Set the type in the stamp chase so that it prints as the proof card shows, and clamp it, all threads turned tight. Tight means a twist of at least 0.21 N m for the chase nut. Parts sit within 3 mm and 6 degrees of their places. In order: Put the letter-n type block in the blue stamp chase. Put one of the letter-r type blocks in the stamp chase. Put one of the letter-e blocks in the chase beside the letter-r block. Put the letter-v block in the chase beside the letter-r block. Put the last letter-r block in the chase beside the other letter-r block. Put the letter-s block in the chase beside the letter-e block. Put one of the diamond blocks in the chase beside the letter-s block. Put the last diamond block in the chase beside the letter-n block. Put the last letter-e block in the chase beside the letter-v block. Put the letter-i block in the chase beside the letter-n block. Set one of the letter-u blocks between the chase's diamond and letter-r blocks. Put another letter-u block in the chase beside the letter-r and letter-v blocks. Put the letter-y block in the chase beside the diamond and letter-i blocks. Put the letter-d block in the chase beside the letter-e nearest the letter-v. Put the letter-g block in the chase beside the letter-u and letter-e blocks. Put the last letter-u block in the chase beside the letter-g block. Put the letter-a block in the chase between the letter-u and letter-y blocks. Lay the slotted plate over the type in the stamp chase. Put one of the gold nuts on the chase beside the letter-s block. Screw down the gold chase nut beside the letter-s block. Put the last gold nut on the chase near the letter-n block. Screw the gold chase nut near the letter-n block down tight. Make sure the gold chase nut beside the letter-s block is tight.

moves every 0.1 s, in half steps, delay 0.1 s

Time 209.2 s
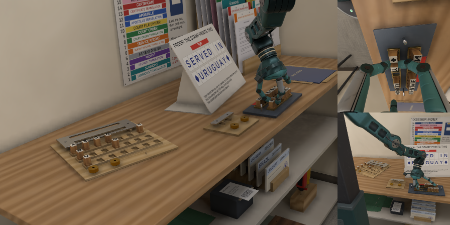C520 R586613599514598513465493594081t500486652i515509649m401557634e576520552

R497502497i496497499
R497484499
R497464499
R499458498
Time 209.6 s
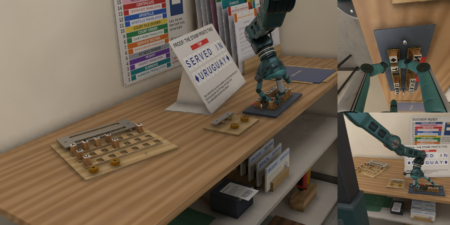C520 R585612598514598513465493594081t500486652i516509650m401557634e576522550

R501466497
R499482498
Ri493496497
Rt500507498
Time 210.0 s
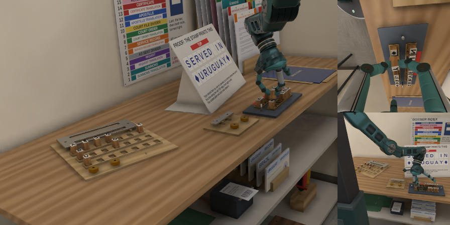C520 R585605598514598513465493594081t500487652i517510651m401557634e576526545

hold
R500500500502500499500
R501502497515502501500
R502504493529504502500
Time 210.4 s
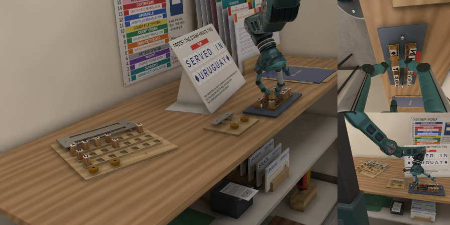C520 R585605598514598514465492593081t500487653i517510651m401557634e576529542

R503506490533504503500
R504504492532504501500
R502504493529504502500
R500504494526504501500
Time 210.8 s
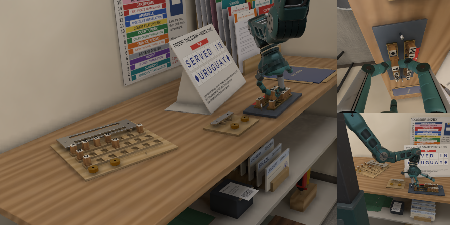C520 R586606598514593533468473591081t500487653i517510651m401557634e577536530

R501504497522502501500
R501506497515502501500
R501514497
R501522497
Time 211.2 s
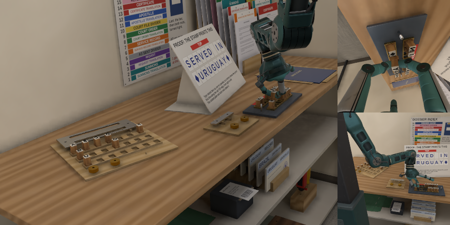C520 R586606597515587547470459586081t500487653i517510651m401557634e578541520

R500522500
R501518502502500499500
R500512500
R499508498
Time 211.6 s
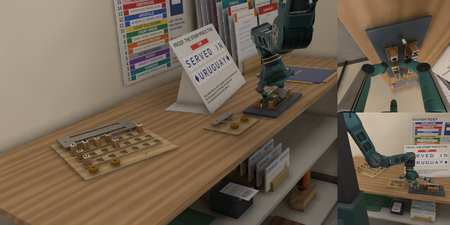C520 R586610597515587548470458586081t500487653i517510651m401557634e578541520

R499504498
R501502497
R500502496
R500502496498500501500
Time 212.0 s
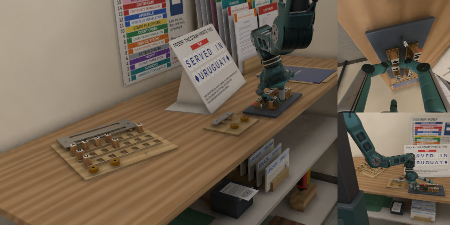C520 R586612597515586548470457585081t500487653i517510651m401557634e578541520

R499502498496500500500
R501504502493500498500
R498506505486500497500
R497506510479500495500
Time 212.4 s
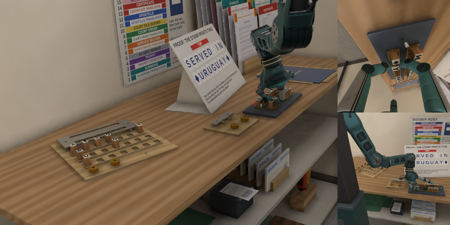C520 R586612596515588546470460587081t500488653i517510651m401557634e578540521

R497506510479500495500
R498504507484500497500
R499500503491500499500
hold
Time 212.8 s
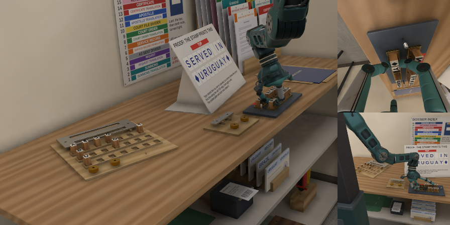C520 R586614598518592534469473591081t500488653i517510651m401557634e576535532

hold
hold
Rt500496499i503502500
Ri503502499
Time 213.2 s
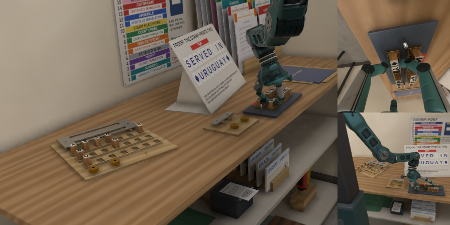C520 R586613598518593532469474591081t500488653i517510651m401557634e576535533

Rt500496499
Rt500496499i504502500
Rt500494500i502501500
Rt500493501i500500501
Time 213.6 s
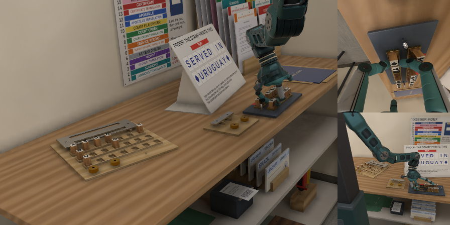C520 R586613598518593532469474591088t500482651i521512650m401557634e576535533

hold
hold
Ri499500501
hold
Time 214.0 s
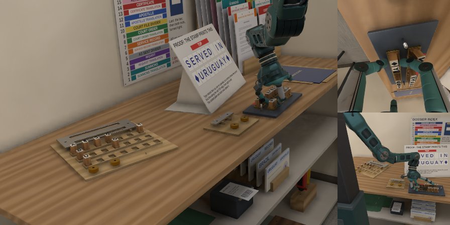C520 R586613598518593532469474591091t500476652i521512651m401557634e576535533

Ri500500501
hold
R500496500
R500472500
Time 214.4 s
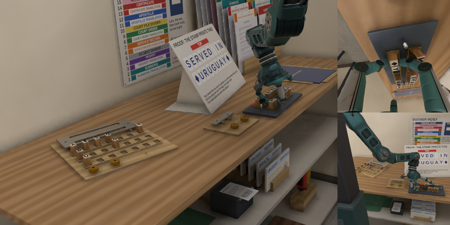C520 R586613598518593532469474591091t500476652i521512652m401557634e576535533

R497446497499494498500
R482444492495468491500
R462454484492442484500
R440464476490426480500
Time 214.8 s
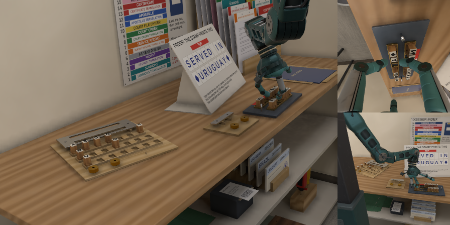C520 R583604597516593533455477586091t500476652i521512652m401557634e574537527

R425466470492422479500
R416468465492422479500
R412470464493424481500
R407470462493422481500
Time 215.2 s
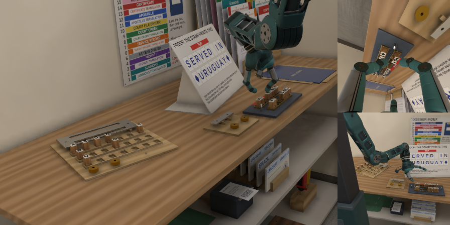C520 R570598592511593534418489556091t500476652i521512652m401557634e570540519

R404468461494422483500
R400466460493422486500
R395464458491422486500
R390462458489424487500
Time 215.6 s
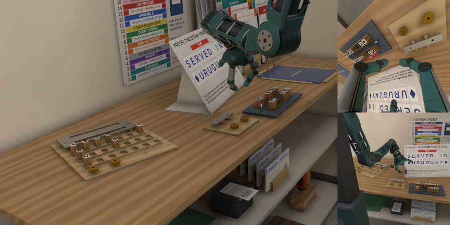C520 R549591584503594534400502503091t500476652i521512652m401557634e566542511

R388462456487424488500
R386462457486426490500
R383460456486430490500
R385460455486436490500
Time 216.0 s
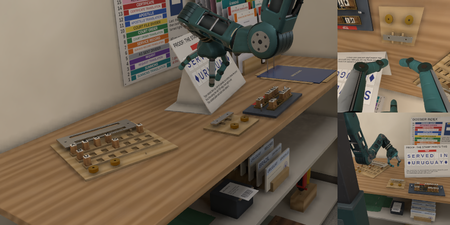C520 R525583576496597524414509450091t500476652i521512652m401557634e560542509

R383460456486438492500
R385460455487442494500
R385462455487446494500
R383460456490450495500
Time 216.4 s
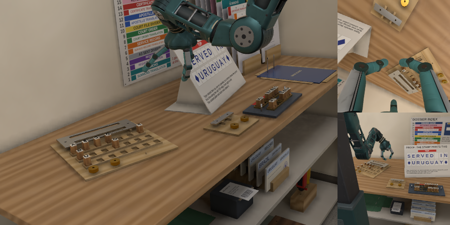C520 R501574566494599512445507417091t500476652i521512652m401557634e548537511

R383460456490452497500
R385460455493456498500
R385460455493462498500
R385460455493466498500
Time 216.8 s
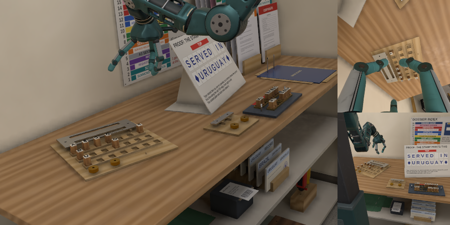C520 R476566558495600504477502403091t500476652i521512652m401557634e533528512

R388462456494470500500
R395466458496474501500
R410476465499480503500
R433488474499488503500
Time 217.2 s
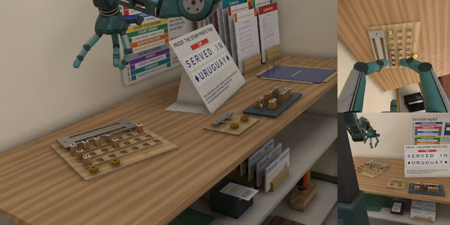C520 R453559549496600498499498400091t500476652i521512652m401557634e516514512

R455500483499492503500
R478504491
R492502496
hold
